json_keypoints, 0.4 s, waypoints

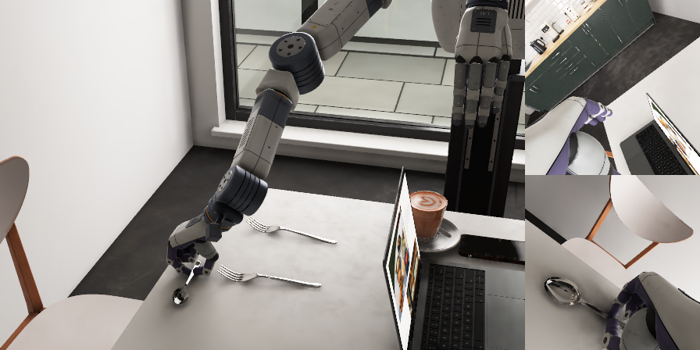R 644 -510 -3, 0 0 -100, 0 -100 0, 0, tips 17 36 105, 19 52 107, 7 44 67, -10 41 60, -21 40 54. L 623 -45 394, 0 0 -100, -100 0 0, 96, tips 15 12 123, 21 -106 124, 4 -106 125, -13 -107 122, -28 -104 102. Camera 1664 -33 843, -83 -27 -49, -29 96 -3
{"right": {"points": [644.0, -509.3, 116.5, 644.1, -499.6, -3.5, 644.2, -519.6, -3.4], "thumb": [17.2, 35.7, 105.1], "index": [19.2, 52.1, 107.0], "middle": [6.6, 43.5, 66.6], "ring": [-9.6, 41.0, 59.6], "little": [-21.4, 40.2, 53.9]}, "left": {"points": [622.6, -45.1, 514.0, 564.6, -45.2, 394.0, 680.6, -45.1, 394.0], "thumb": [15.0, 12.0, 123.1], "index": [21.1, -105.6, 124.2], "middle": [4.0, -106.2, 125.3], "ring": [-12.6, -106.9, 121.5], "little": [-28.1, -104.4, 102.2]}}

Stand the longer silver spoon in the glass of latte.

{"right": {"points": [643.9, -509.8, 131.3, 643.7, -500.2, 11.3, 643.8, -520.2, 11.3], "thumb": [18.2, 36.7, 105.1], "index": [20.2, 49.1, 105.0], "middle": [6.6, 43.6, 67.7], "ring": [-9.6, 41.2, 60.3], "little": [-21.3, 40.0, 54.7]}, "left": {"points": [623.3, -45.6, 513.6, 565.2, -45.7, 393.7, 681.2, -45.6, 393.5]}}
